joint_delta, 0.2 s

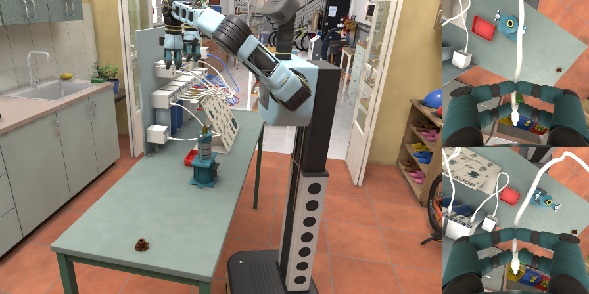R joints 132 41 -96 100 125 -105 -41, 402 -152 481, 0 0 -100, -21 98 0, 0, tips 19 -6 107, 19 6 107, -19 11 107, -19 -11 107. L joints 132 12 -104 71 127 -98 -23, 472 30 482, 6 1 -100, -17 99 0, 0, tips 18 7 107, 19 -7 107, -19 -11 107, -19 10 107. Torso joints 789. Base. Camera 396 1281 722, -8 -91 -40, -100 8 3

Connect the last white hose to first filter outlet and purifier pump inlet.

R499500500499499500498500t499511490i500484484m500482484r500518484 L499497500496500499499500t500489491i500517483m500518484r500482484 B477444536
